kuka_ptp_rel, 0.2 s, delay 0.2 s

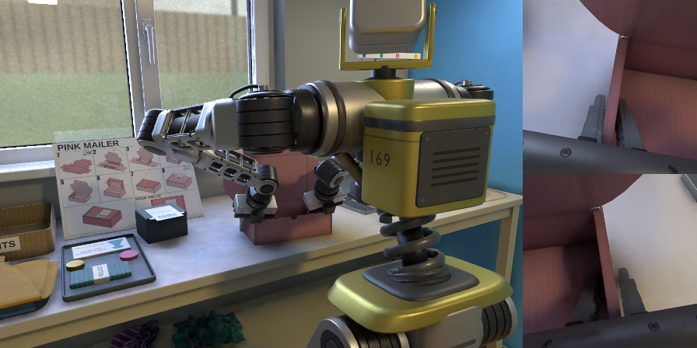R joints 86 26 -121 111 37 -76 104, 453 -121 23, 57 -16 -81, -5 -99 16, 23. L joints 84 28 -119 110 33 -69 96, 471 106 26, 60 5 -80, -9 -99 -13, 15. Torso joints 351. Base. Camera -527 468 420, 90 -37 -22, -39 -92 -2

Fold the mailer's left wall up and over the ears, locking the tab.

L: GRIP(13.3)
